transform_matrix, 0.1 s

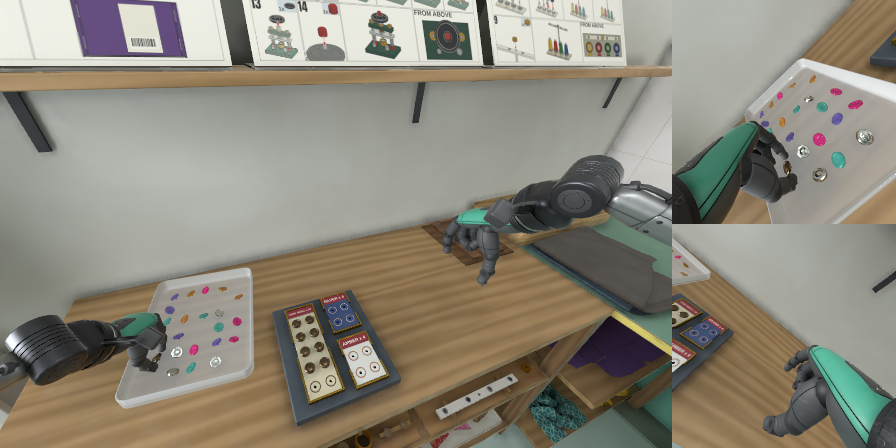R 490 -288 201, 0 -1 -100, 97 26 0, 49, tips 15 3 125, 15 91 125, 6 43 74, -10 40 66, -22 39 60. L 474 304 19, 0 -1 -100, -100 -3 0, 13, tips 15 -27 124, 15 -66 126, 6 -43 74, -10 -41 66, -22 -39 60. Base. Head -6 26. Camera 145 -10 522, 83 -9 -54, -10 -99 1
right matrix: -0.262 0.965 -0.001 0.490 0.965 0.262 -0.007 -0.288 -0.007 -0.003 -1.000 0.201; gripper: 0.049; thumb: 0.015 0.003 0.125; index: 0.015 0.091 0.125; middle: 0.006 0.043 0.074; ring: -0.010 0.040 0.066; little: -0.022 0.039 0.060
left matrix: 0.025 -1.000 0.002 0.474 -1.000 -0.025 -0.007 0.304 0.007 -0.002 -1.000 0.019; gripper: 0.013; thumb: 0.015 -0.027 0.124; index: 0.015 -0.066 0.126; middle: 0.006 -0.043 0.074; ring: -0.010 -0.041 0.066; little: -0.022 -0.039 0.060
base: 0.000 0.000 0.000
head: -0.105 0.455

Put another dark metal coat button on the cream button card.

right matrix: -0.262 0.965 -0.002 0.491 0.965 0.262 -0.007 -0.288 -0.007 -0.004 -1.000 0.201; gripper: 0.050; middle: 0.006 0.043 0.073; ring: -0.010 0.040 0.065; little: -0.021 0.039 0.060
left matrix: 0.025 -1.000 0.000 0.474 -1.000 -0.025 -0.007 0.304 0.007 0.000 -1.000 0.018; gripper: 0.006; thumb: 0.015 -0.031 0.124; index: 0.015 -0.061 0.126; middle: 0.006 -0.044 0.074
